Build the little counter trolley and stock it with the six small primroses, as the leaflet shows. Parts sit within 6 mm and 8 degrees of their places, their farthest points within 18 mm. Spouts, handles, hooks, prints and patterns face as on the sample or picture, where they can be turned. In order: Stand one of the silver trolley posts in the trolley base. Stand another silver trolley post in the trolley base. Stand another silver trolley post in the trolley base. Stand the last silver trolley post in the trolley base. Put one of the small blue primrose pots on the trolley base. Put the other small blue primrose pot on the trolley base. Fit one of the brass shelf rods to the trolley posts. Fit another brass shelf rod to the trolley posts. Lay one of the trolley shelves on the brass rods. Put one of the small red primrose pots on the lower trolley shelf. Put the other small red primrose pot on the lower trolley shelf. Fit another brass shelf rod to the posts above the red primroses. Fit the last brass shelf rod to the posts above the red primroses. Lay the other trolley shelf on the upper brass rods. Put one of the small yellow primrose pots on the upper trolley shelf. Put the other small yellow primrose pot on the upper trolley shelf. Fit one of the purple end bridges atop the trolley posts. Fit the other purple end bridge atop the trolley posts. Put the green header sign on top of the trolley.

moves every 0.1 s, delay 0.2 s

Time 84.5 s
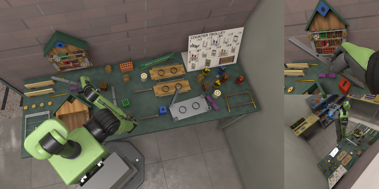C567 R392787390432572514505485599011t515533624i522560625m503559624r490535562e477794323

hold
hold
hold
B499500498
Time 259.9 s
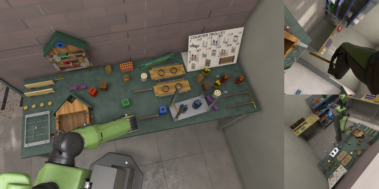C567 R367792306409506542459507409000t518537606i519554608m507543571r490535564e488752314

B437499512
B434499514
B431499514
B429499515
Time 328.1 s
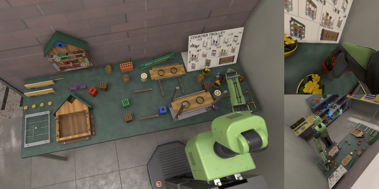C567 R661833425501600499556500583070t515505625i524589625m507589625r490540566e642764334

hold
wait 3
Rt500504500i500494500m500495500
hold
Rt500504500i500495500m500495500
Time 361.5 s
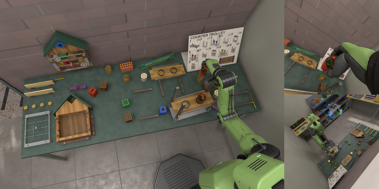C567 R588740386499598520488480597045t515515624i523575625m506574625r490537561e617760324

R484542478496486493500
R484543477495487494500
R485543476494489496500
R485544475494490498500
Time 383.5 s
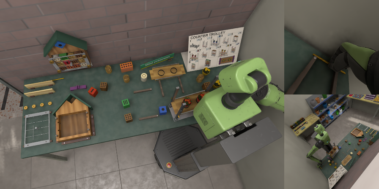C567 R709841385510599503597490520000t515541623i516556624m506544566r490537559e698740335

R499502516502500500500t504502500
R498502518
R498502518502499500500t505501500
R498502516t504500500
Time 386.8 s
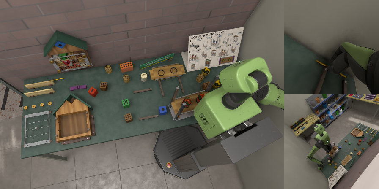C567 R706835400515599506596484524006t515532624i516562625m507544570r491538564e698741341

R497498509498499498500t500499501m500500502r500501501
R499499504
Rm500500501
R500500500m500499501
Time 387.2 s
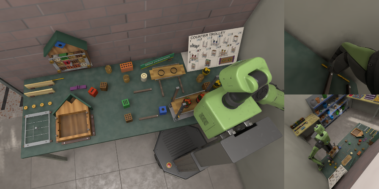C567 R705835406518598502595482527007t515531625i515563626m507544573r490540566e694747344

hold
hold
R501503497501501501500
R503507495501502502500
R504510495
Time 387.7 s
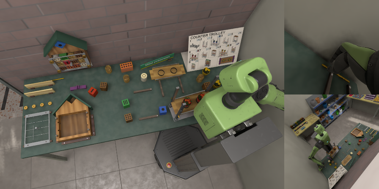C567 R705835406518598502595482527007t515531625i515563626m507543574r490540566e694747344

R503511497499502502500
R500511499
R500508500499501501500
R500505500t501500500
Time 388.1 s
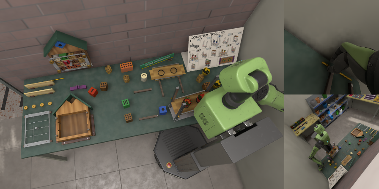C567 R706840405516599501596484524007t515531625i515563626m507543574r490540566e693748343

R502504500499500500500
Rt502496501
Rt502495501
Rt502499502i501494500
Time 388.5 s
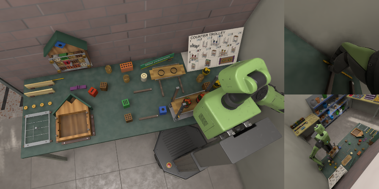C567 R705840404515599501596485524003t514535623i515563626m507543574r490540566e692750343

Rt501500502i501493500
hold
Rt501499501i500496499
Rt502500501i500499500
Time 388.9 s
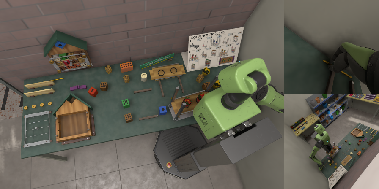C567 R705840404515599501596485524000t514537624i516557626m507543574r490540566e692750343

hold
hold
Rt503499501i500499499
hold
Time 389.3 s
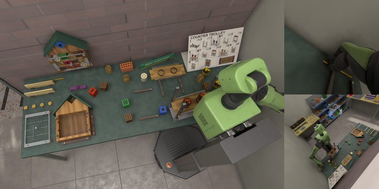C567 R705840404515599501596486524000t513539624i516556626m507543574r490540566e692750343

R507503502
R505503505t504498501
R503503510
R501503515
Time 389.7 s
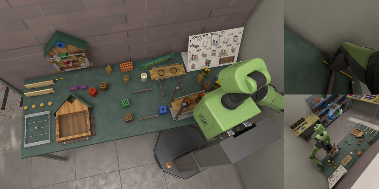C567 R704840405515599501596485524000t512539624i516556625m507543574r490540566e691751343

R500503520500501500500t508498501
R497502521t510497502
R495502520t511495502
R494502519499501501500t511494502
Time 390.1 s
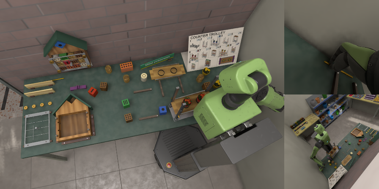C567 R703841411515599500596485523000t510541623i516557626m507543574r490540566e688754347

R493502518t511493502
R492502519t511492502
R492502518500501502500t509492502i501497499
R490502517t507491502
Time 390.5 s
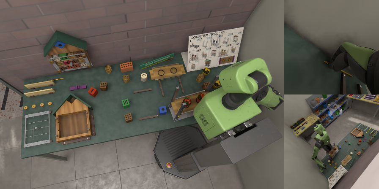C567 R700841418514599499596486523000t516541623i516557626m507543574r490540566e684758351

R490502515500501502500t503493502
R489502515500501502500t498501500i500495499r500500499
R489502515501500503500t497504499i500494498m500500497r500500497
R489502514501500503500t499504499
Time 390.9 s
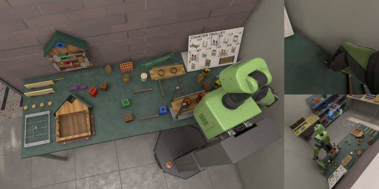C567 R696841424512599498597489521000t517540623i516556625m507543574r490540566e680761355

R488501513501500503500i501493498m500500497r500500497
R487501513501500503500t502503499m500500497r500500497
R487501513501499503500m500500497
R487501512500499503500t502504499m500500497r500501498
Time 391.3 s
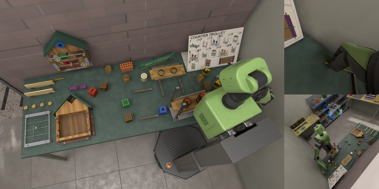C567 R691841429509600500597492521000t515541623i516556625m507543571r490540562e678763358

R486501511500498503500t502504499i501494498
R488501510m500501498r500501498
R491501507500499502500t502503499i500496498
R495501504t502502499i500497499
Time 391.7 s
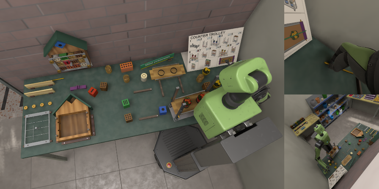C567 R685841435505600501597495523000t516540624i516555625m507544567r490541559e674765361

Rt502503499
Rt502505498i501495498
R499501500
Rt502504499i501496499
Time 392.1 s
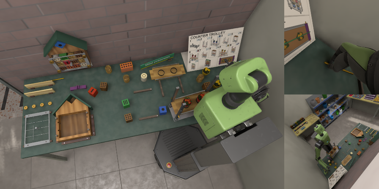C567 R684841436504600501597496523000t516540623i516556625m507545566r490542558e673765362

Rt500501500i500498500
R500501500t500499500i500501500
Rt500497500i500502500
Rt500496500i499503500
Rt500495500i499504500
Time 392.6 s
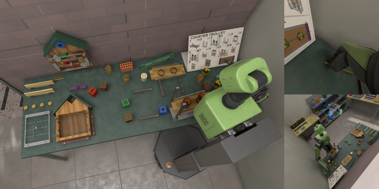C567 R684841436503600501597496523000t516540623i516557625m507545566r490542558e673765362

Ri499504500
Rt500497500i499504500
Ri499504500
Rt500498501
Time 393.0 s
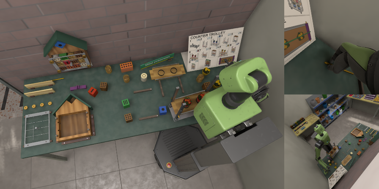C567 R684841436503600501597497523001t516536623i516559625m507545566r490542558e673765362

hold
Rt499495501i499502500m499499508r500499508
Rt499500500i500496499m499499507r500499507
Rt500505499i502491498m500500503r500500502
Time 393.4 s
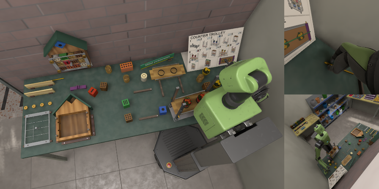C567 R684841436503600501597497523003t516535623i515563625m507544566r490542559e673765362

Rt500508498i502489497m500500497r500500497
R501497500r500500497
R501493500501499499500t499492502i498507502m500500502r500499503
R500489500501499498500t499489503i498510503m500500502
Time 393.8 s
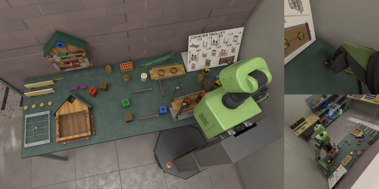C567 R684841436503600501597497523000t516539622i517555623m506544570r490541562e673765362

R500487500500499498500t499491502i498508502m500500502
R499483501501499497500t500498501i500502501m500500502
R499480500501499497500
R499476499501500496500t500501500i500499500m500500502
